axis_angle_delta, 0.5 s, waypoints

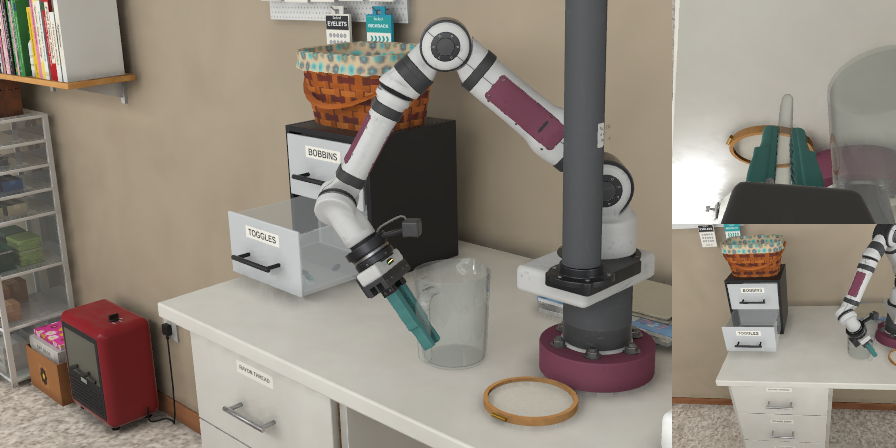R 151 208 73, -53 -23 -82, 36 -93 3, 10. Camera -765 1143 636, 74 -62 -28, -65 -75 -5

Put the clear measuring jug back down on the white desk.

position: 0.1 -0.1 -0.2; rotation: 0.84 0.04 -0.54 0.2; gripper: 3.6
